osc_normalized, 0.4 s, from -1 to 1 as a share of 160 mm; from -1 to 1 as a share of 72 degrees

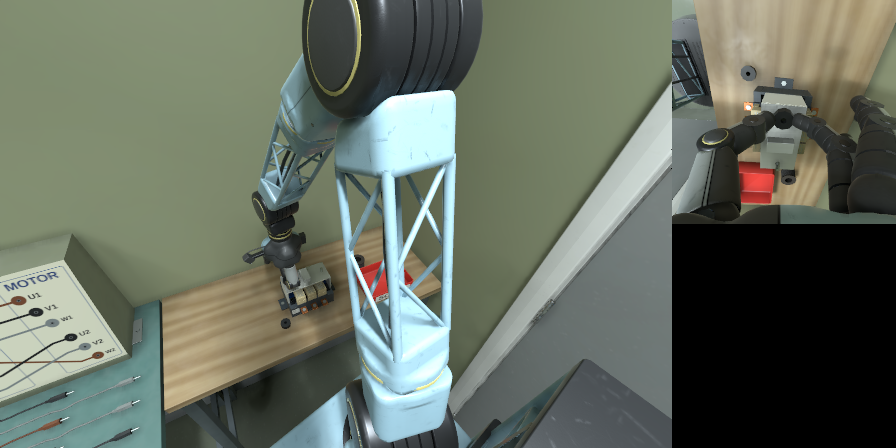R 520 -46 972, 2 0 -100, 99 -14 2, 21, tips 0 -24 174, 30 95 176, 0 21 177, -30 94 176. Camera 8 153 1648, 61 -44 -66, -59 -81 0

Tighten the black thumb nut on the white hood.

[0.002, 0.003, -0.006, 0.003, 0.002, -0.515, 0.92, 0.000, 0.000, 0.000, 0.000, 0.000, 0.000, 0.000, 0.000, 0.000, 0.000, 0.000, 0.000]
